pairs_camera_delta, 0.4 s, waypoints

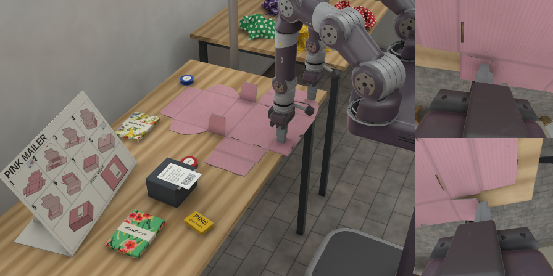R 394 -156 1909, 4 79 61, 52 -54 67, 0. L 255 1 1736, 5 80 60, 52 -53 67, 0. Base. Camera 1076, -5 -80 -60

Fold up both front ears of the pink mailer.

R: position x=-9 y=-9 z=-22 rotation rx=-2.7 ry=-0.5 rz=+1.0 | L: position x=+0 y=+4 z=+6 rotation rx=-0.1 ry=+0.0 rz=-0.2 | base forward=+0 left=+0 turn_left=+0.0
